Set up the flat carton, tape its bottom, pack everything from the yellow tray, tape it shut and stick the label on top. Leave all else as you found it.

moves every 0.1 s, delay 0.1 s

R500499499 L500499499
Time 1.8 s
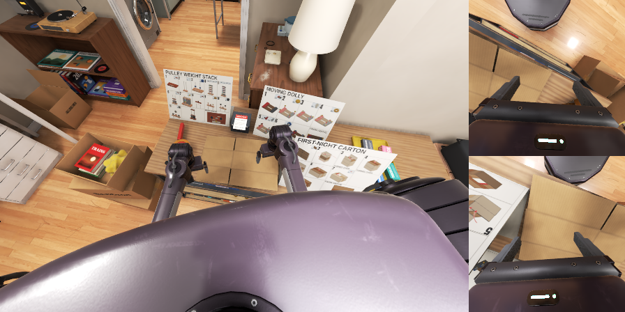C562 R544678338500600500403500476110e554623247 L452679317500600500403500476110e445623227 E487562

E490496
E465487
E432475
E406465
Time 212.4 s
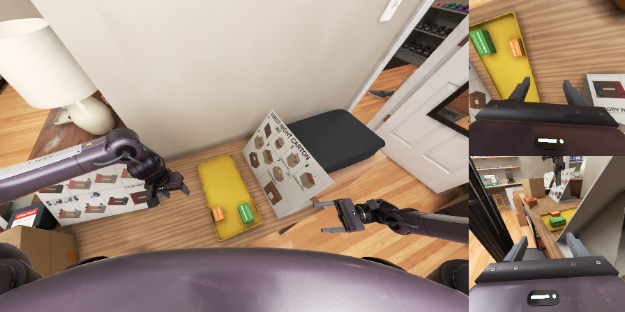C554 R579655289402521496496500600080e629562253 L453648308519598497403519485068e380566270 E500554

L563513506488488490500
L563513504489490493500
L563514502489491495500e543521534
L563514500490492497500e548519532
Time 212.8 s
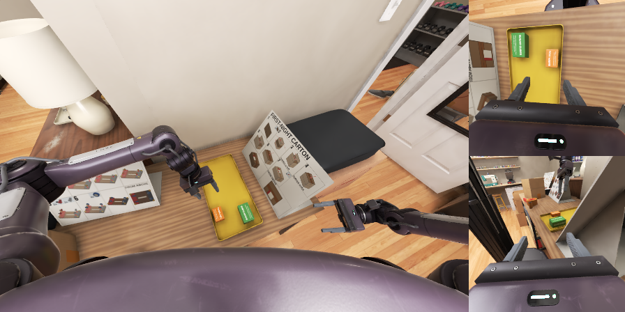C555 R579656289402521496496500600080e629563252 L481654310532593483409525465068e397577286 E500554

L559515497490495502500
L552516493488501509500e574520530
L545517490488505513500e583514525
L534521487491504511500
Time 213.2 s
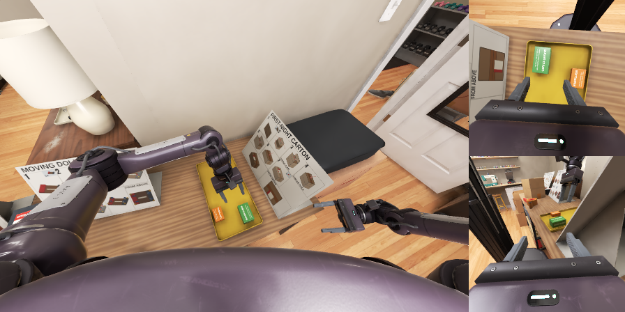C555 R579656289402521496496500600080e628563252 L505662308521592466408507462068e427585298 E500554

L521521487495502507500
L508513491499501503500
L500503497
hold
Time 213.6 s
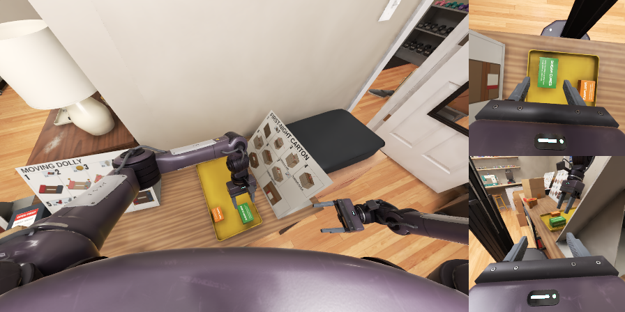C555 R579656289402521496496500600080e628563253 L510668305514591462407499463068e437587299 E500554

L499499500500500500500
hold
hold
hold
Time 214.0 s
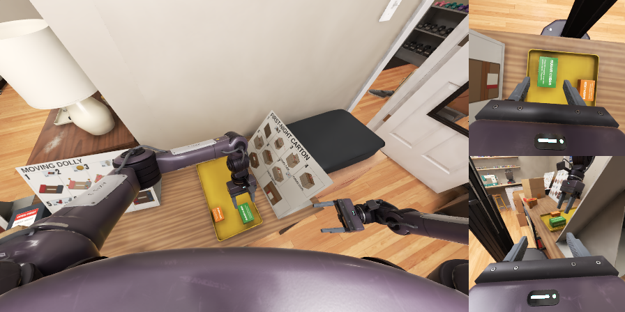C555 R579656289402521496496500600080e628563252 L511668305514591462407499463068e438587299 E500554

hold
L497500499
L497500499
hold
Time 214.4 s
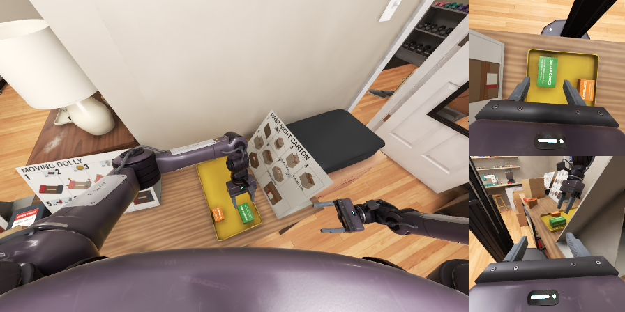C555 R579656289402521496496500600080e628563253 L510668305514591462407499463068e437587299 E500554

hold
L500506496e502496503
L502515492e504498502
L503524488500501499500e507506497
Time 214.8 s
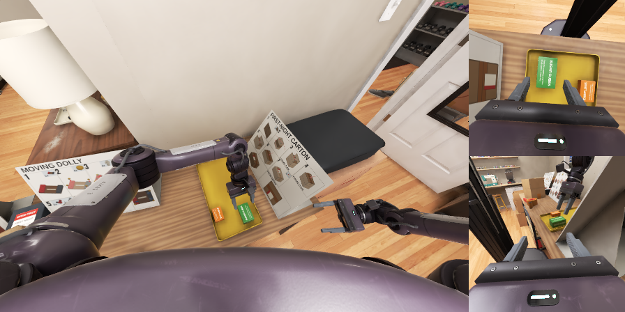C555 R579655289402521496496500600080e628562252 L511671304514591462407499463068e438586300 E500554

L504529486
L503526488
L502519491
L501509495
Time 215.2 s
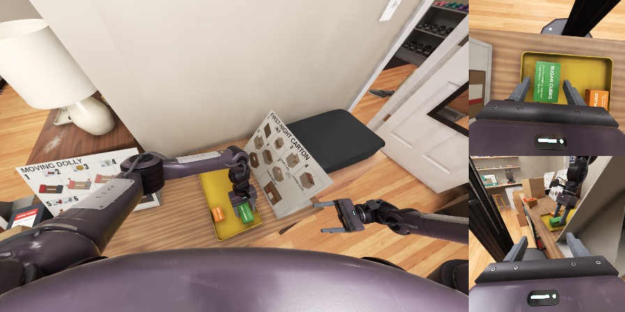C555 R579656289402521496496500600080e628562253 L512682299515591462407500464068e441591297 E500554

L500502497501500500500
hold
hold
L499499499500500500497
hold
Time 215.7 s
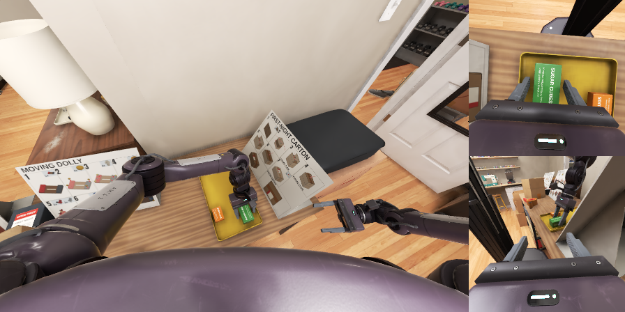C555 R579656289402521496496500600080e628563253 L513683299514591462407500464068e441591297 E500554

hold
hold
L499499499500500499497
hold
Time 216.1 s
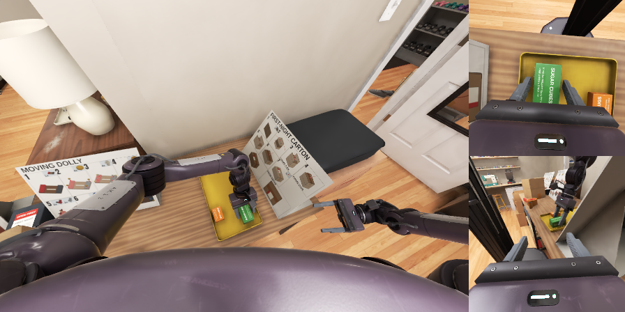C555 R579656289402521496496500600080e628563253 L513683299515591462407500464062e440591297 E500554

L499500499500500500497
hold
L499499499500500500497
hold
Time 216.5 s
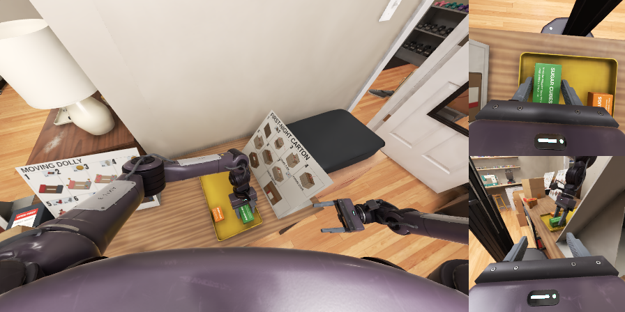C555 R579656289402521496496500600080e628563253 L513683299515591462407500464056e441591297 E500554

L499499500500500500497
hold
L499500499501500500497
hold
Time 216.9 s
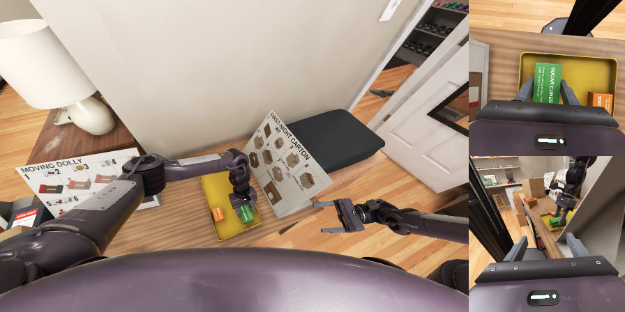C555 R579656289402521496496500600080e628563252 L513683299515591462407500464050e441591297 E500554

L499499498500500500497
hold
L499499499500500500497
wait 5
L499497500
L498482503
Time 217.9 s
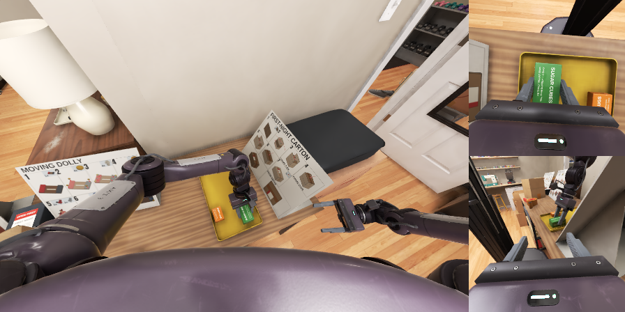C555 R579656289402521496496500600080e628563252 L513683299514592462407500464050e440591297 E500554

L494466505500500498500
L480460504503501493500
L464462501505502488500
L451466496506505486500
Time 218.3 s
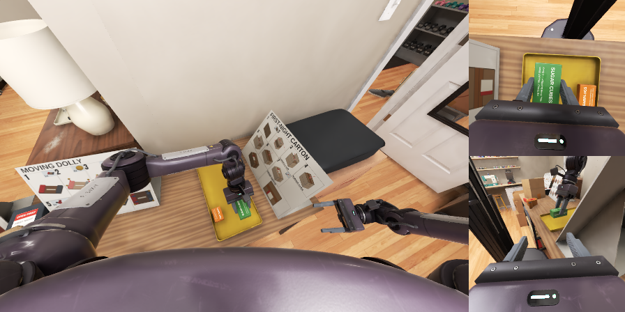C555 R578656289402521496496500600080e628562252 L504667301523591466407511466050e422587296 E500554

L444471492506508486500
L443474490505509488500
L443476489505509490500
L443478488506510490500
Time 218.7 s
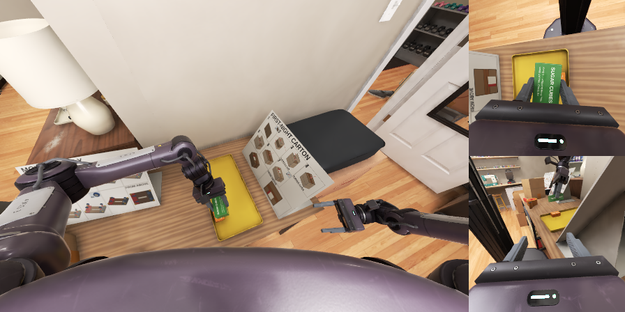C554 R579656289402521496496500600080e629563252 L480655297536589471407531480050e393579281 E500554

L442479487507510490500
L441479485507509492500
L441480484508509493500
L441481484508509494500
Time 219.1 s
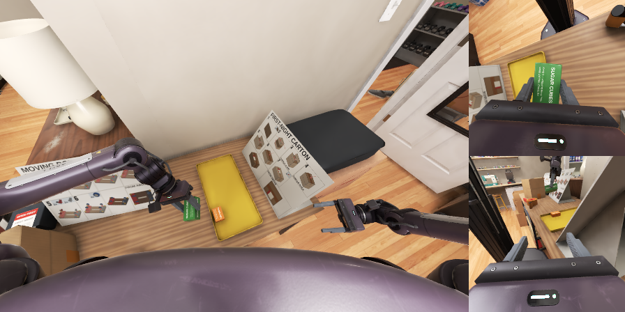C554 R579656289402521496496500600080e629563253 L455646291543587476410544498050e374565257 E500554

L441482483508509495500
L440482482509509497500
L440483481509510499500
L440483480508510501500
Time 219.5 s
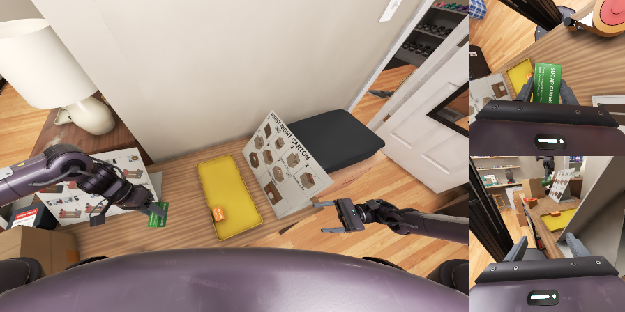C554 R579656289402521496496500600080e629563253 L428638283545588482414548517050e369549233 E500554

L441484480508510502500e505476460
L440485479508510504500e508479463
L440486478508510506500e511474469
L440486476507511507500e513466476
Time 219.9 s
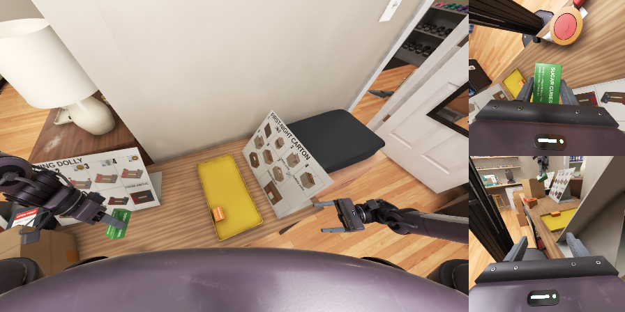C554 R579655289402521496496500600080e629563253 L402631274537592487415540535050e373536216 E500554

L440486476506512509500e514466482
L439486476505512510500
L439487476504512511500
L439488474502511512500
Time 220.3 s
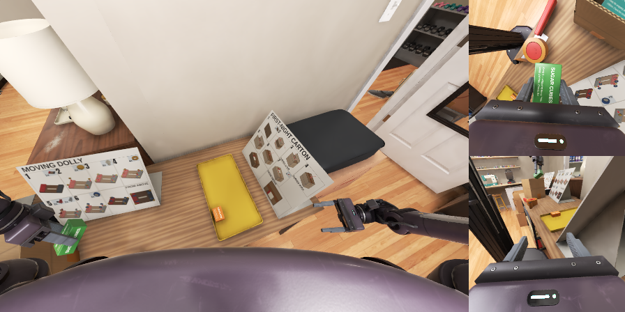C554 R579656289402521496496500600080e629563253 L375626264521597489419524553050e379524208 E500554

L439488473501511513500
L439488472500512513500
L439489472498512514500
L440490472497511514500
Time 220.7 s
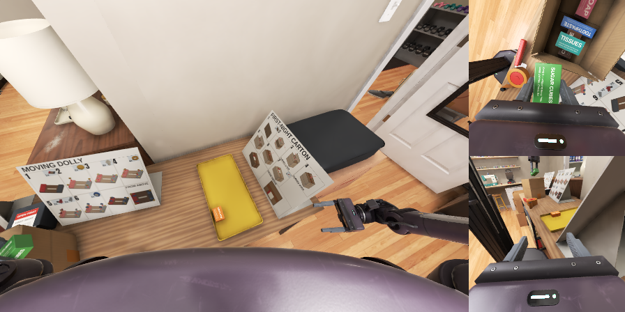C554 R579656289402521496496500600080e629563253 L348621252500599487426509567050e384516207 E500554

L439491471496511513500e502495502
L439493470496510512500
L439496470496510512500
L440501471495509511500
